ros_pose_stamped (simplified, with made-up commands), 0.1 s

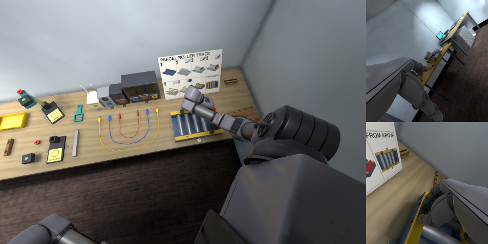R 285 -520 80, 0 0 -100, -79 -61 0, 25, tips 16 26 124, 22 65 125, 5 66 126, -12 43 55, -28 40 51. L 436 495 297, -26 37 -89, 11 -91 -41, 96, tips 15 12 123, 26 -105 124, 5 -106 125, -16 -106 122, -40 -102 103. Base. Head -60 68. Camera 189 -49 924, 19 -32 -93, -87 -50 0
right_pose: {position: {x: 0.2847, y: -0.5204, z: 0.0799}, orientation: {x: -0.898, y: 0.440, z: 0.001, w: 0.002}}
right_gripper: {position: 0.0249}
right_thumb: {thumb_x: 0.0156, thumb_y: 0.0257, thumb_z: 0.1243}
right_index: {index_x: 0.0221, index_y: 0.0652, index_z: 0.1250}
right_middle: {middle_x: 0.0050, middle_y: 0.0661, middle_z: 0.1257}
right_ring: {ring_x: -0.0118, ring_y: 0.0433, ring_z: 0.0553}
right_little: {little_x: -0.0277, little_y: 0.0400, little_z: 0.0511}
left_pose: {position: {x: 0.4359, y: 0.4951, z: 0.2967}, orientation: {x: -0.969, y: -0.079, z: 0.117, w: 0.202}}
left_gripper: {position: 0.0960}
left_thumb: {thumb_x: 0.0150, thumb_y: 0.0120, thumb_z: 0.1231}
left_index: {index_x: 0.0259, index_y: -0.1054, index_z: 0.1244}
left_middle: {middle_x: 0.0050, middle_y: -0.1062, middle_z: 0.1253}
left_ring: {ring_x: -0.0161, ring_y: -0.1064, ring_z: 0.1217}
left_little: {little_x: -0.0397, little_y: -0.1020, little_z: 0.1032}
base: {forward: 0.0000, left: 0.0000, turn_left: 0.000}
head: {pan: -1.047, tilt: 1.186}

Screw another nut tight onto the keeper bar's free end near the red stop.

right_pose: {position: {x: 0.2851, y: -0.5198, z: 0.0791}, orientation: {x: -0.959, y: 0.282, z: 0.002, w: 0.001}}
right_gripper: {position: 0.0270}
right_thumb: {thumb_x: 0.0156, thumb_y: 0.0242, thumb_z: 0.1243}
right_index: {index_x: 0.0220, index_y: 0.0653, index_z: 0.1249}
right_middle: {middle_x: 0.0050, middle_y: 0.0676, middle_z: 0.1257}
right_ring: {ring_x: -0.0117, ring_y: 0.0428, ring_z: 0.0557}
right_little: {little_x: -0.0275, little_y: 0.0401, little_z: 0.0512}
left_pose: {position: {x: 0.4357, y: 0.4953, z: 0.2966}, orientation: {x: -0.969, y: -0.079, z: 0.117, w: 0.202}}
left_thumb: {thumb_x: 0.0150, thumb_y: 0.0119, thumb_z: 0.1231}
base: {forward: -0.0001, left: 0.0000, turn_left: 0.000}
